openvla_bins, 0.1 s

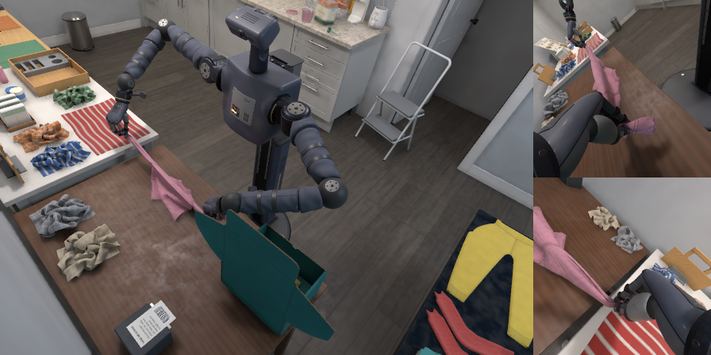R -634 -197 1421, -1 73 68, -41 62 -67, 0, tips 15 40 125, 22 53 126, 2 50 125, -13 47 121, -28 49 109. L -179 146 1203, -7 68 73, 67 57 -47, 0, tips 15 -40 125, 22 -52 126, 4 -50 127, -13 -48 122, -28 -49 110. Base. Camera 1057, 11 -70 -71

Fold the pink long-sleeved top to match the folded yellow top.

128 128 128 128 128 128 0 128 128 128 128 128 128 128 128 128 128 128 128 128 128 128 128 128 128 128 128 128 0 128 128 128 128 128 128 128 128 128 128 128 128 128 128 128 128 128 128
